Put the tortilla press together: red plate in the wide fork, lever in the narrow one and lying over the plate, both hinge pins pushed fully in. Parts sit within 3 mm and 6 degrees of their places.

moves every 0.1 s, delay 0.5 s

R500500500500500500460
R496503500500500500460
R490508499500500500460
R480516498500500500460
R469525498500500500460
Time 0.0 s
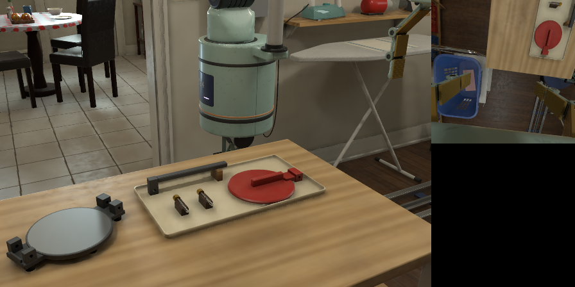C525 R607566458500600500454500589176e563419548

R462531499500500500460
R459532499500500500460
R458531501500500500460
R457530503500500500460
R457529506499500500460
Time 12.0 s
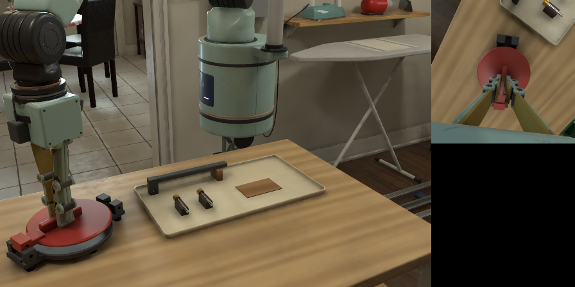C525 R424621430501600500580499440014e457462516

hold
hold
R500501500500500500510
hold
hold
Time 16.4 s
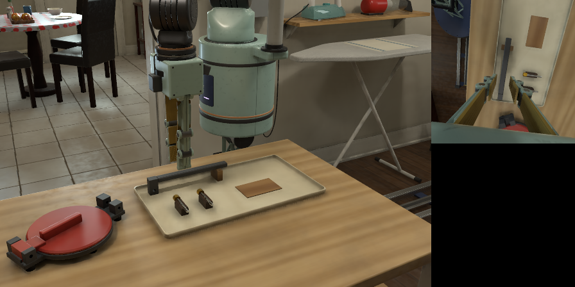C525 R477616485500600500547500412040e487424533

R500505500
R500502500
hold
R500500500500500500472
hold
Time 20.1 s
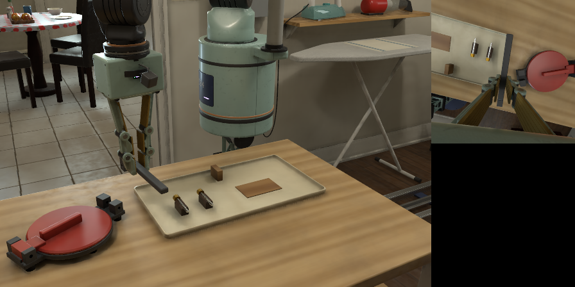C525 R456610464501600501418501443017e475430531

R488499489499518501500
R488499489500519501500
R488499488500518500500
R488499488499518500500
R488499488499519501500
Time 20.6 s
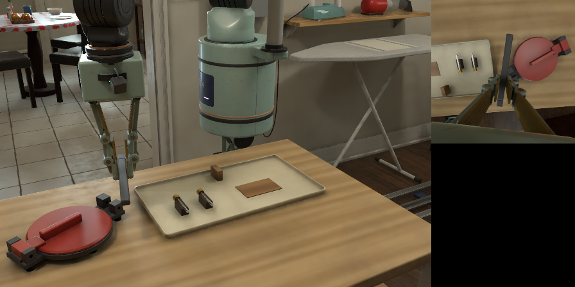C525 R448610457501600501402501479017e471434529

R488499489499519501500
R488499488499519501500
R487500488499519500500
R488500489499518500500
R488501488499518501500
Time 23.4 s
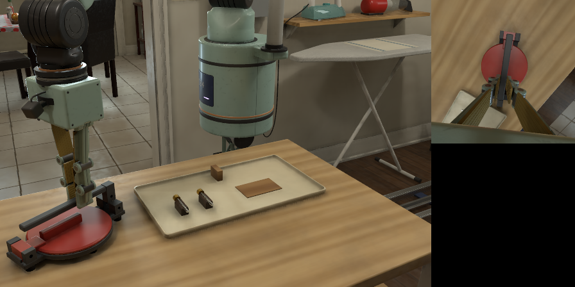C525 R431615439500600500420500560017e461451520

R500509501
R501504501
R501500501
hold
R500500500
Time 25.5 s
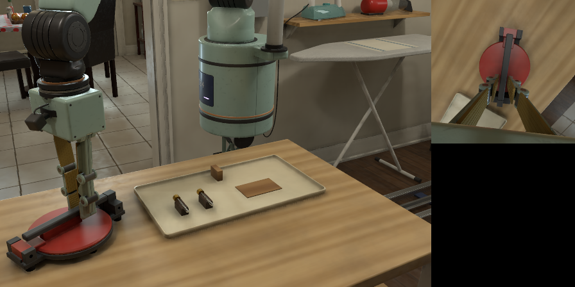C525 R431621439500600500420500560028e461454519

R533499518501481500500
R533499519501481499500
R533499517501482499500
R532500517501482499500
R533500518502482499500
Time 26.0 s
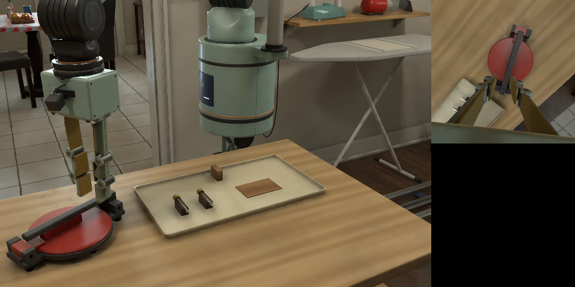C525 R438613444500600499411500545040e466445523

R532500518501482499500
R532500518501482499500
R532500518501482499500
R533500517501482499500
R533500518502482499500
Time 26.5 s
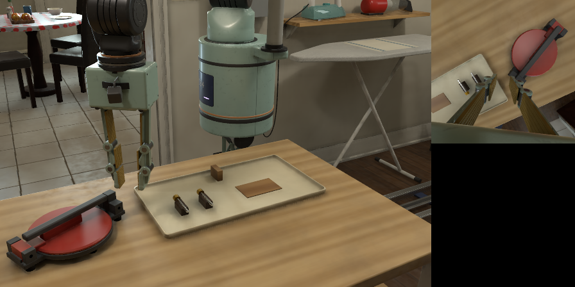C525 R456613454499600499401500511040e476436526

R532502518501482500500
R530506516501485499500
R526511514501490499500
R518513510501494499500
R510511506
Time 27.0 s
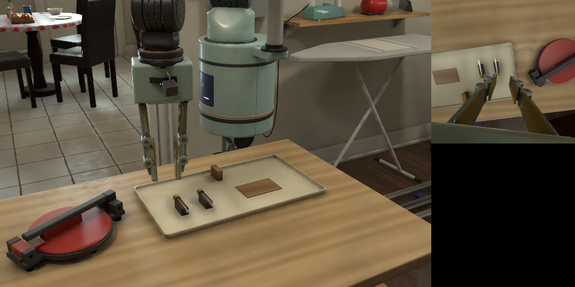C525 R474613464500600499403499476040e487430528

R503506502
R500504500
R500501500
hold
hold
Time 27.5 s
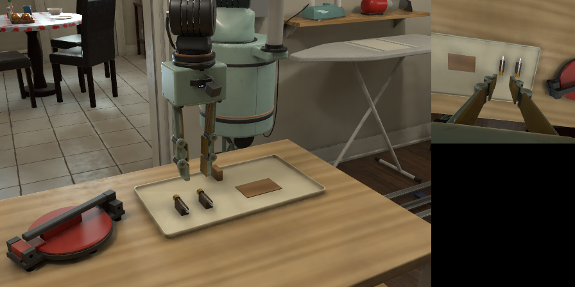C525 R488617472499600499411499454040e496428528

hold
R500505500
R500510500500500500485
R500515499
R500518500
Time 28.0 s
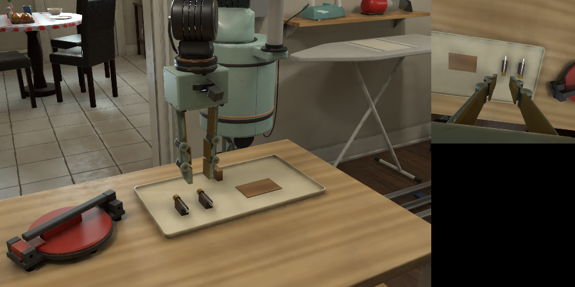C525 R489619472500600500412500453040e496430527

R501516500
R500511500
R500506500
hold
hold
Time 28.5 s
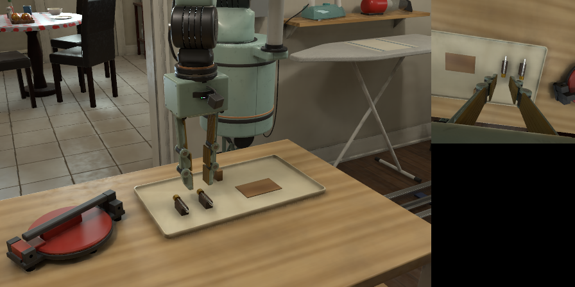C525 R489624472500600500412500453032e495433525

R500499501500500500475
hold
hold
hold
hold
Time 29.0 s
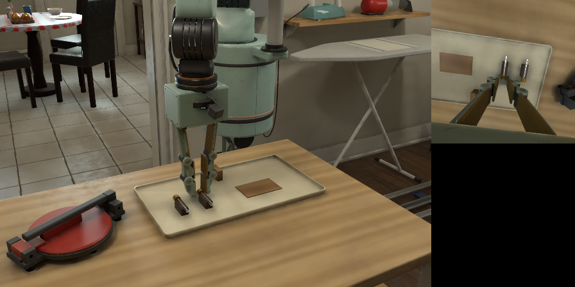C525 R489628472500600500412500453025e495437522

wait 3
R500495500500502500500
R500489499500504500500
R499487498500510500500
R498491496500516500500
R496493494500519500500
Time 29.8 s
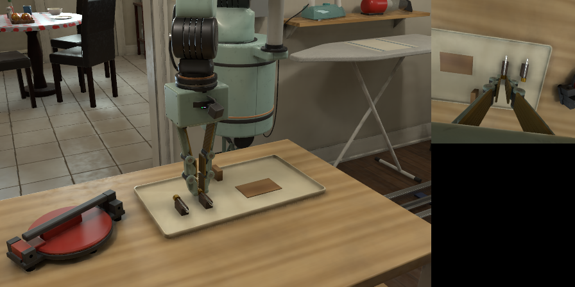C525 R489628472500600500412500453013e495436522

R496493493500519500500
R495495492500519500500
R495496491500519500500
R494497491500519500500
R494497492500519500500
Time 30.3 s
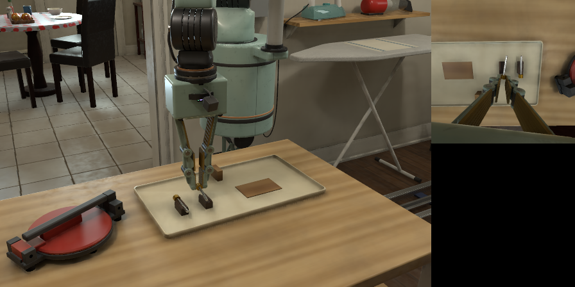C525 R488623471500600500404500471013e495433524

R494498491499519500500
R494499491499519500500
R494499491499518500500
R494499491500518500500
R494499491500519500500
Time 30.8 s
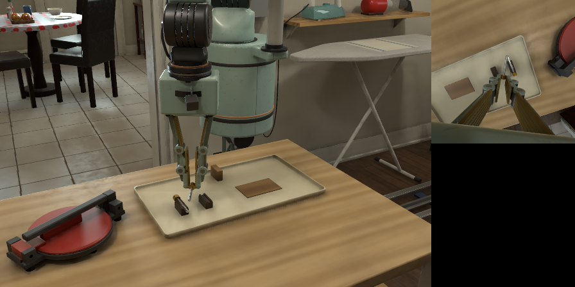C525 R486621467500600500400500507013e494433524

R495500491500519500500
R495500491499519501500
R494500491499519501500
R494500491499519500500
R494499491500519500500
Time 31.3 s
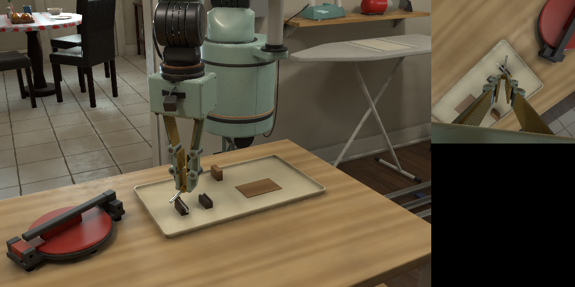C525 R483620462500600500409500542013e492435524

R495499491500519500500
R495500491499519500500
R494501491499519500500
R494501491500518500500
R494500491500519500500
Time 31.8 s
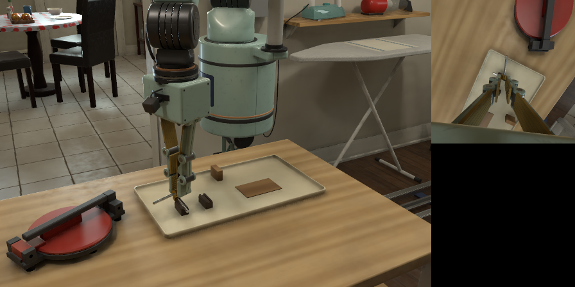C525 R480620457500600500430500572013e490437522

R494500491499519501500
R494500491499519501500
R494500491499519500500
R494499491500519500500
R494500491500519500500
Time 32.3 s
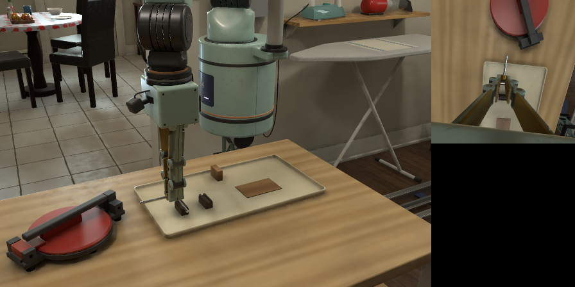C525 R477620452500600500460500592013e488440521

R494500490499519500500
R494501491499518500500
R495501492499518500500
R494501491500519500500
R494501492500519500500
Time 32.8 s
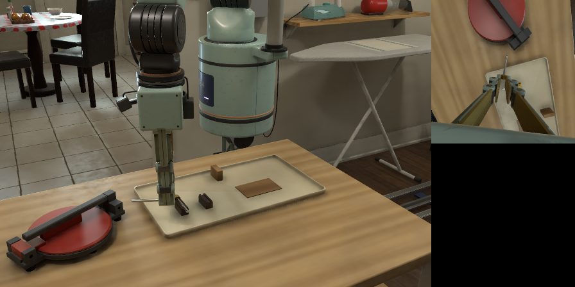C525 R474620447500600500497500600013e487442519

R494501491499519500500
R493502492499519501500
R492504492500518501500
R491507491500513500500
R489510491500507500500
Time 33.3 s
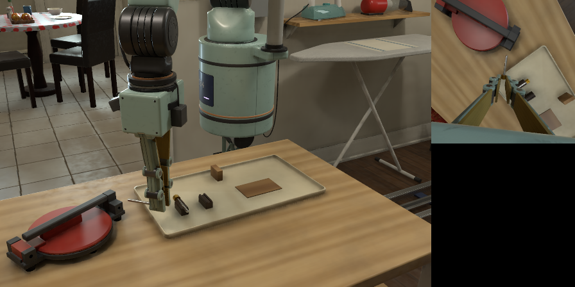C525 R470620442500600500532500595013e485445517

R490510494
R493509498
R497505500
R499502501
hold
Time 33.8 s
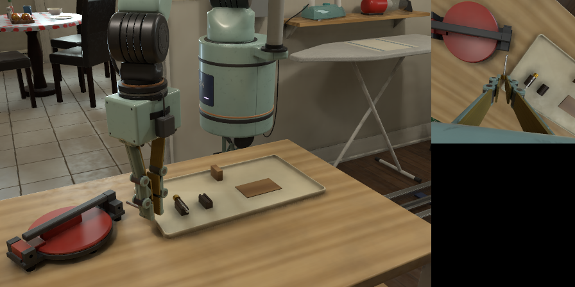C525 R466623437500600501559499581013e483450515

hold
hold
R499501501
R497501503
R495501504
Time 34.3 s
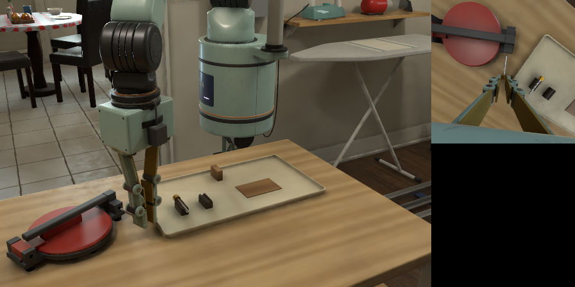C525 R464626436500600500560500580013e480453513

R494500505
R492500507
R490500508
R488500509
R487500509
R488500510
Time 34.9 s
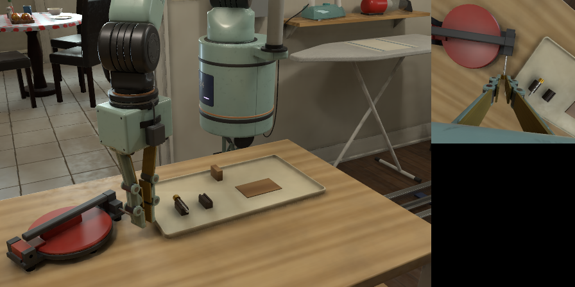C525 R462626438500600500560500580013e480453514

R489500509
R490500508
R490500507
R492500506
R495500505
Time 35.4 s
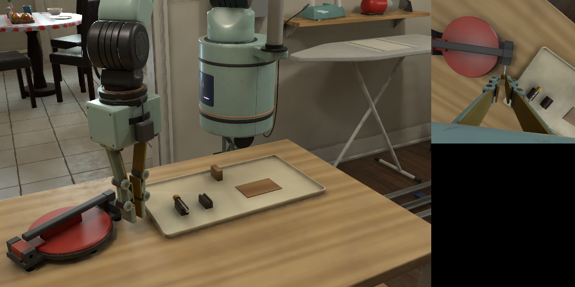C525 R456626442500600500560500580013e476451516

R497500503
hold
hold
R499500500500500500510
R499500500500500500508
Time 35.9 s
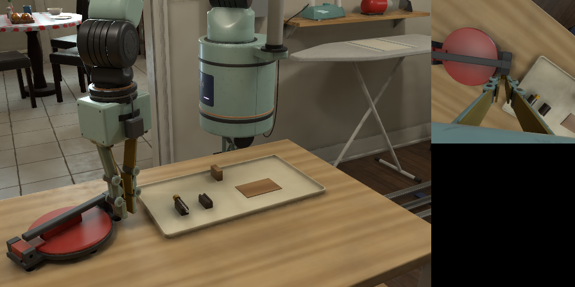C525 R451626446500600500560500580013e472450518

hold
hold
hold
hold
R502496499
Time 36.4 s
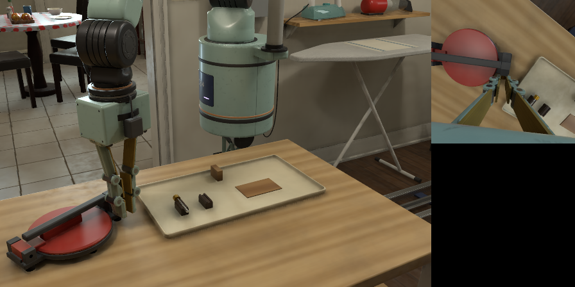C525 R451626446500600500560500580013e471450518

R504489497
R508480499500503500518
R511472504500510500500
R518473512500515500500
R527480521501517500500
R534492528501518500500
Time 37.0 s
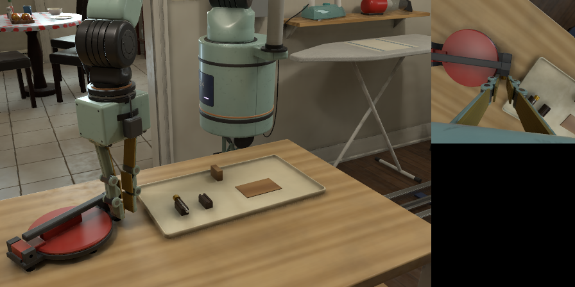C525 R451626446500600500560500580022e471450518

R537499531501518500500
R534504529501516499500
R529511524502511499500
R519514516502505499500
R509512508
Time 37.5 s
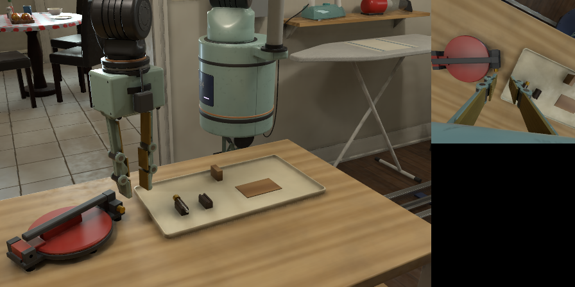C525 R459613451500600499574501567040e478438524

R503507502
R501503500501500499500
R500502500
hold
hold
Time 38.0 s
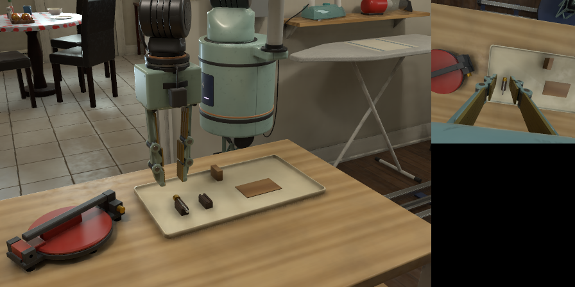C525 R475617465499600499588501547040e487432527

hold
R500504500
R500509500500500500485
R500515500
R500519500
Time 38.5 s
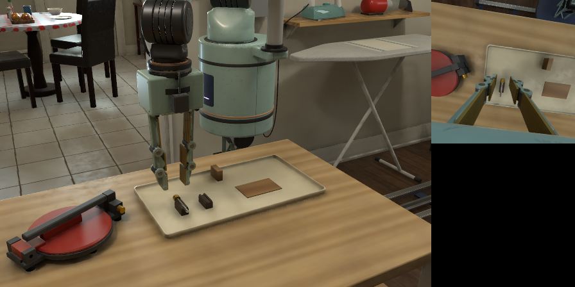C525 R476619465500600500588500547040e487433525

R500517500
R500511500
R500505501
hold
hold
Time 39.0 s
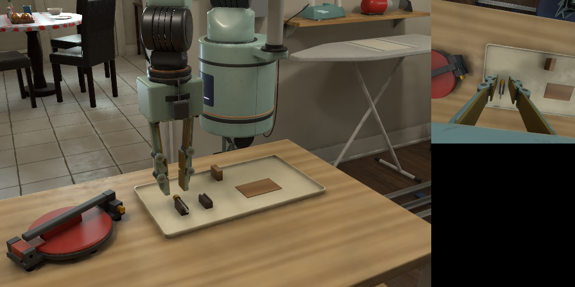C525 R476624465500600500588500547027e487436523

R500500500500500500475
hold
R500500500
hold
hold
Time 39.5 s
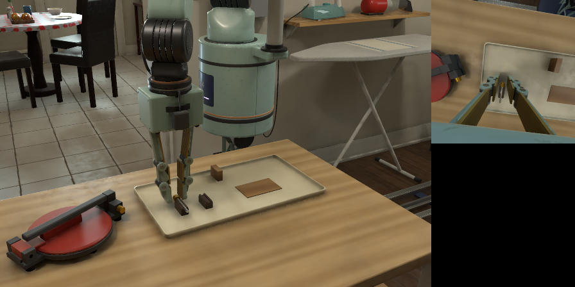C525 R476628465500600500588500547025e486440521

hold
hold
hold
R500494500500498500500
R500488499500495500500
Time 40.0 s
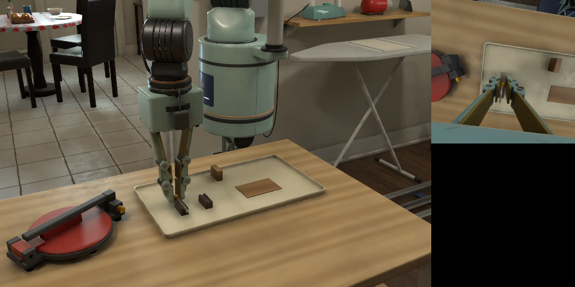C525 R476628465500600500588500547013e486440521

R498486497500490500500
R496488493500484499500
R494491490500481499500
R493493489500481500500
R493496487500481500500
R492496487500481500500
R492497487499482500500
